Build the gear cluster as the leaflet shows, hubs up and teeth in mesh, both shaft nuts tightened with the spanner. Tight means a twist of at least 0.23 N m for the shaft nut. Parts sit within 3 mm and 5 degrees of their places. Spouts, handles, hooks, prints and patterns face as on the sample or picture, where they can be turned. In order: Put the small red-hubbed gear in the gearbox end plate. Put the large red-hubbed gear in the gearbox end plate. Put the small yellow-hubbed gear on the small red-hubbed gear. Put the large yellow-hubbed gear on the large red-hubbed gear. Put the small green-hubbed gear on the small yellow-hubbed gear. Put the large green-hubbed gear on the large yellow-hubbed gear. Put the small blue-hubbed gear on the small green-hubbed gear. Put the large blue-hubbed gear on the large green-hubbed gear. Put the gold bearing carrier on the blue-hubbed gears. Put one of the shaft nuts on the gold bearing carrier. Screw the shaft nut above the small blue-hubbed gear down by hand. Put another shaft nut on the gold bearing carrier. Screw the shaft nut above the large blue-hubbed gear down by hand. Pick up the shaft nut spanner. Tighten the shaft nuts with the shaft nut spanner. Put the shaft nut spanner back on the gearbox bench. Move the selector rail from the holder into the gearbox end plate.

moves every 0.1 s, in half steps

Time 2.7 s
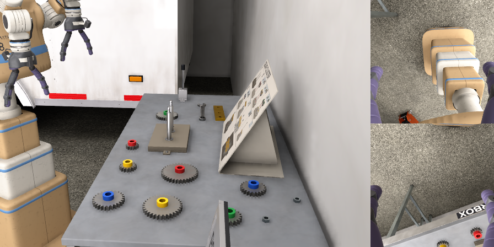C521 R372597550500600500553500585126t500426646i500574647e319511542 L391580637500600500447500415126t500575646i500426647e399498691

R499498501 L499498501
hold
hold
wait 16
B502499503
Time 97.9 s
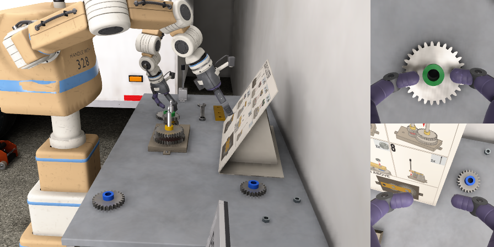C521 R531595510552585504506501400044t500470630i500530630e454523473 L481636632527593526570500428038t500530630i500475629e473533649

R555496409499532499500
R554496413499530499500
R547498424499526499500
R538496439499522499500
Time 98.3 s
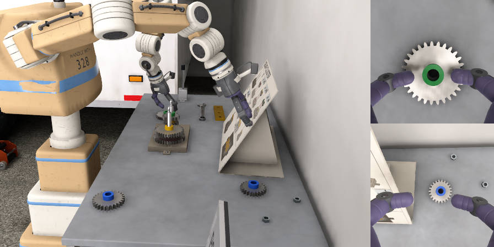C521 R543595491552585493485501401044t500470630i500530630e456526476 L481636632527593526570500428042t500530630i500471630e473533649

R523496461499514499500
R512496481497508497500
hold
hold
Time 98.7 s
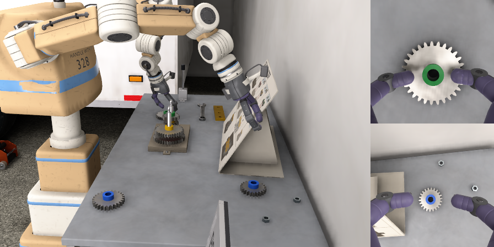C521 R547595485552585488478500403044t500470630i500530630e458527479 L481636632527593526570500428042t500530630i500471630e473533649

R496498502500500500500
hold
hold
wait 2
R496496504 L496496502
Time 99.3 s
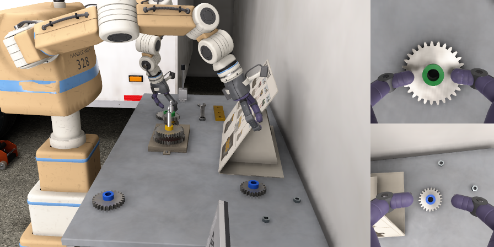C521 R547595485552585488477500403044t500470630i500530630e458528479 L481636632527593526570500428042t500530630i500471630e473533649

hold
L497496503
hold
hold
hold
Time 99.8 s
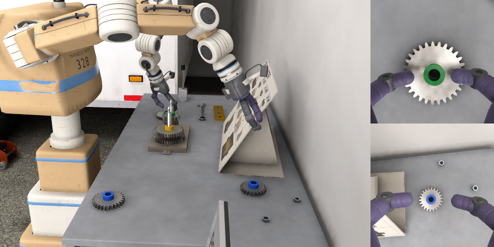C521 R547595485552585488478500403044t500470630i500530630e458527479 L481635632527593526569500428042t500530630i500471630e473533649

L497510500t500493500i500505500
L496524499501500499500
L496526499t500494500i500505500
R496496502 L497518497i500505500
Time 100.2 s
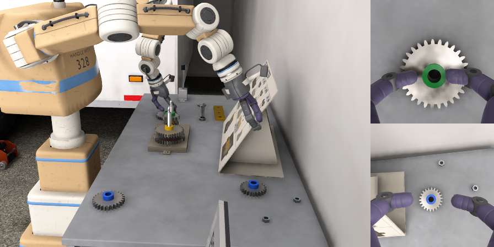C521 R547595485552585488478500403044t500470630i500530630e458527479 L481639632527593526570500428031t500523630i500475630e474537647

L496510499t500504500i500505500
Lt500504500i500505500
Li500504501
Li500504501
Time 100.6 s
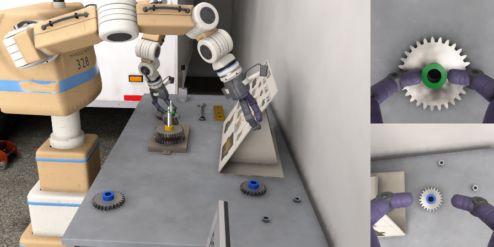C521 R547595485552585488478500403044t500470630i500530630e458527479 L480640632527593527570500428028t500526629i500481630e474538647

Lt500499501i500500501
L500502500t500494499i500507497
Lt500488496i500515492
Lt500486494i500520488
Lt500488495i500520489
Lt500487495i500521489
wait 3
L499500501
L499498501
L499496501
